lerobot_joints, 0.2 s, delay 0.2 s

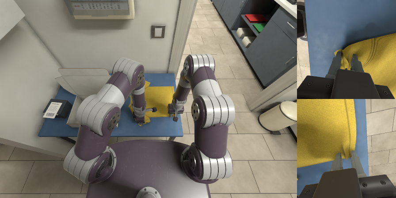R joints -3 47 27 104 -3 2 6, 385 -172 14, 1 0 -100, 0 -100 0, 25. L joints -26 47 27 106 7 1 111, 342 49 14, 0 0 -100, 100 1 0, 28. Torso joints 744. Base. Head 0 58. Camera 10 -1 826, 53 0 -85, 0 -100 0
{"right_j1.pos": -3.2, "right_j2.pos": 46.9, "right_j3.pos": 26.8, "right_j4.pos": 104.1, "right_j5.pos": -2.7, "right_j6.pos": 1.6, "right_j7.pos": 6.1, "right_grip.pos": 26, "left_j1.pos": -26.3, "left_j2.pos": 46.5, "left_j3.pos": 27.0, "left_j4.pos": 106.0, "left_j5.pos": 6.6, "left_j6.pos": 0.6, "left_j7.pos": 110.5, "left_grip.pos": 30, "t1.pos": 744.2, "forward.pos": 0.0, "left.pos": 0.0, "turn_left.pos": 0.0, "pan.pos": 0.0, "tilt.pos": 58.0}

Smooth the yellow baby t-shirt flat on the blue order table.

{"right_j1.pos": -4.1, "right_j2.pos": 47.2, "right_j3.pos": 26.8, "right_j4.pos": 104.1, "right_j5.pos": -1.7, "right_j6.pos": 1.2, "right_j7.pos": 6.1, "right_grip.pos": 17, "left_j1.pos": -25.8, "left_j2.pos": 49.0, "left_j3.pos": 23.2, "left_j4.pos": 107.5, "left_j5.pos": 5.5, "left_j6.pos": 0.1, "left_j7.pos": 111.2, "left_grip.pos": 19, "t1.pos": 743.7, "forward.pos": -0.1, "left.pos": 0.2, "turn_left.pos": 0.0, "pan.pos": 0.0, "tilt.pos": 58.0}
